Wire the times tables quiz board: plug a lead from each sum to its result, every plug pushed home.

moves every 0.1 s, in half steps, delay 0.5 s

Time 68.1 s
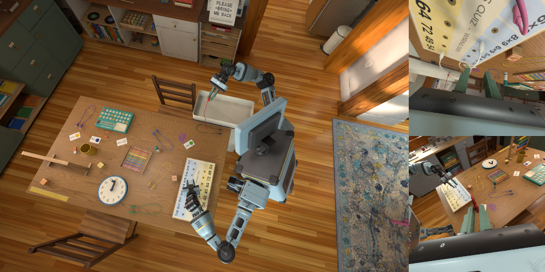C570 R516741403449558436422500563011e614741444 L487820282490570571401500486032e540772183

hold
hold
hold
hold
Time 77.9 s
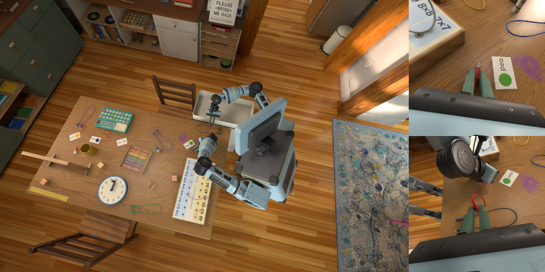C570 R525821392487571430402500518011e607773448 L491852347435571473463501593012e508771300

R502466499e500482500 L503430495502480499500
R500460497e503478500 L506426492503466495500
R500456497500504500500e507478502 L508426491505454491500e506466498
R500452497500510500500e517476504 L511424488510448487500e506450498
R500452497500516500500 L518420488514446483500e508432488
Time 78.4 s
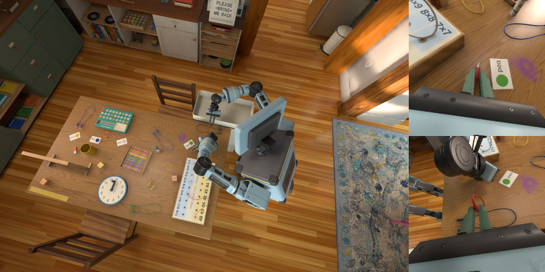C570 R525819392487571430402500518011e607772448 L491847347435571473462500593012e507769299

R500450497500520500500 L521414488522446479500e501432470
R500448497498522501500 L524414488529450476500e489446449
R501442494498524501500 L522416489536454475500
R502440493500524500500 L524420491543460477500
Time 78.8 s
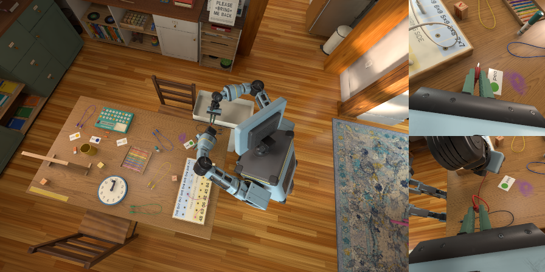C570 R525810391486571431402500520011e608768448 L492831346448575460438500579012e507761298

R502440493500524500500 L523422494549466478500
R502442493500526500500 L522424495552470478500
R504442492499526498500 L519426498554476481500
R506442492500524500500e522460495 L517430499557480484500
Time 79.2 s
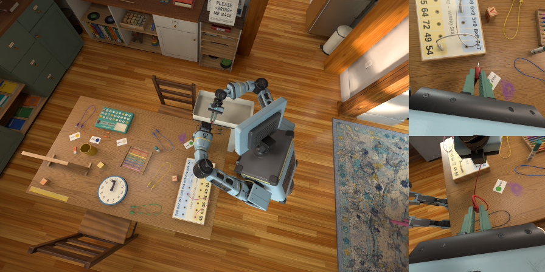C570 R526799391475570434406500535011e613763449 L497813343477589460413500550012e507748291

R507446489500524500500e522462495 L516430500559484487500
R508452488500522500500 L516430500562486487500
R508458488500518500500 L514434501561490489500
R508464491500516500500 L511440501558494488500
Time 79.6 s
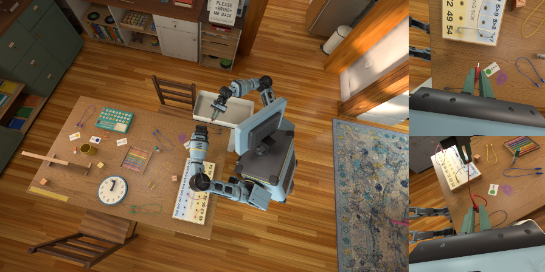C570 R526786389463571440415500552011e618757449 L502796342498600493404500527012e503742271

R506472492500514500500e506492498 L511444501552496491500
R506478492500510500500e502498499 L510450500545498494500
R503484495500506500500e499498498 L507464499530498496500
L503482500514500499500
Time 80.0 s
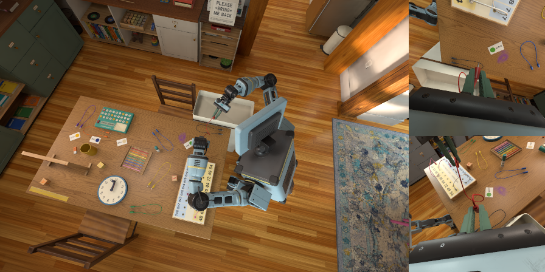C570 R528775387453570447425500566011e622749449 L505781342505593537401500515012e501744249

R500500500
L500502500500500500500
L500502500
hold
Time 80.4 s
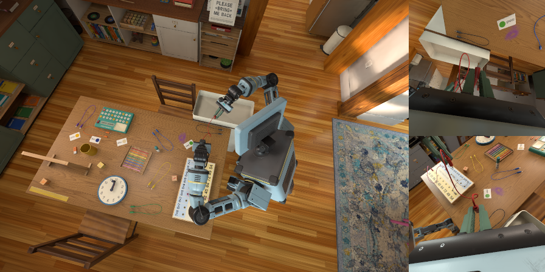C570 R529770385449570451431500572011e624747448 L508771342508575565401500512012e502751232

hold
R500500500
B500500502
B500500509
